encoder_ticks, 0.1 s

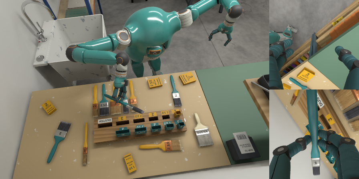R joints 95 105 -45 130 -102 97 101, 466 -398 233, 49 -37 -79, -47 65 -60, 10, tips 0 -13 143, 12 14 145, -12 13 145. L joints 138 132 -93 133 -69 104 62, 279 427 176, -1 0 -100, 85 52 -1, 92, tips 0 55 146, 12 -54 147, -12 -54 147. Torso joints 397. Base. Camera 842 -411 1010, -46 14 -88, 37 93 -5
3126,3239,1535,3532,888,3152,3192,10,0,-13,143,12,14,145,-12,13,145,3622,3553,993,3558,1257,3236,2753,92,0,55,146,12,-54,147,-12,-54,147,397,0,0,2048

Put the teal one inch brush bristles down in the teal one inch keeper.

3208,3094,1487,3531,778,3245,3072,0,0,3,136,12,-1,139,-12,0,140,3622,3554,993,3558,1257,3235,2751,93,0,55,145,12,-54,147,-12,-54,147,397,0,0,2048
